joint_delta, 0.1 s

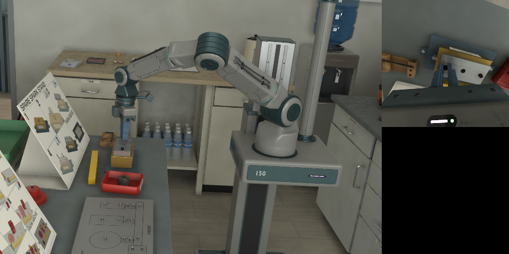R joints 56 54 -59 95 52 62 117, 19 -543 84, 0 0 -100, 93 36 0, 9. Torso joints 490. Base. Camera 1677 -466 734, -94 9 -34, 6 99 9

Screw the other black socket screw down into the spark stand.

R488522469499530520676491 B500500500
